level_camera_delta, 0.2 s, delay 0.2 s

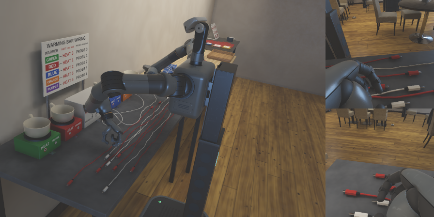R 132 779 1984, 16 85 49, 86 13 -50, 9, tips 17 28 108, 26 64 109, 6 44 75, -13 40 67. L -165 779 1194, -17 85 -49, -98 -12 13, 9, tips 17 -29 107, 25 -64 109, 6 -44 75, -13 -40 67. Base. Camera 827, 5 41 91, 99 -13 0

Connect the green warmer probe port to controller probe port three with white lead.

R502505505500500500501t500500500i500501500m500500499r500500500 L499504495500500499499t500500500i500500500m500500500r500500500 B500500500
